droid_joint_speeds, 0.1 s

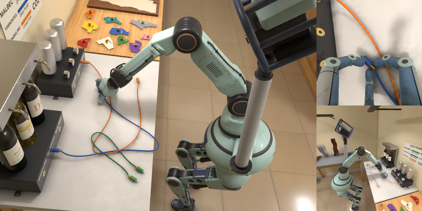R joints -11 32 101 -70 21 -83, 595 44 789, 50 -22 -84, -77 32 -55, 22, tips 0 -19 133, 16 9 133, -16 9 133. Torso joints 161. Base. Camera 122 913 1831, 13 -65 -75, -94 -33 12

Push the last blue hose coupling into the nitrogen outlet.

[0.01, 0.03, -0.02, 0.00, -0.01, -0.01, 0.85, 0.000, 0.000, 0.000, 0.000, 0.000, 0.000, 0.000, 0.000, 0.000, 0.000, 0.000, 0.000, 0.00]
